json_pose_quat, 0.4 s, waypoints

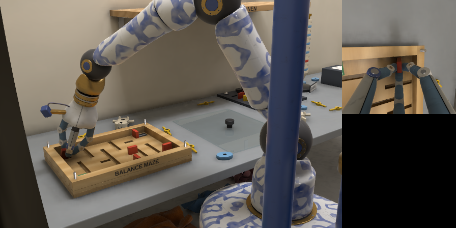R 455 371 44, 30 26 -92, 85 -50 13, 6, tips 0 -11 147, 11 7 147, -8 5 146. Base. Camera -453 610 433, 81 -50 -32, -53 -85 -3
{"arm": {"position": [0.455, 0.371, 0.044], "rotation": [0.039, -0.844, -0.497, -0.199], "gripper": 0.006, "thumb": [0.000, -0.011, 0.147], "index": [0.011, 0.007, 0.147], "middle": [-0.008, 0.005, 0.146]}, "base": [0.000, 0.000, 0.000]}

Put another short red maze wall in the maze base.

{"arm": {"position": [0.453, 0.368, 0.041], "rotation": [0.040, -0.849, -0.498, -0.171], "gripper": 0.000, "thumb": [0.001, 0.002, 0.141], "index": [-0.003, -0.008, 0.136], "middle": [-0.003, 0.001, 0.143]}}
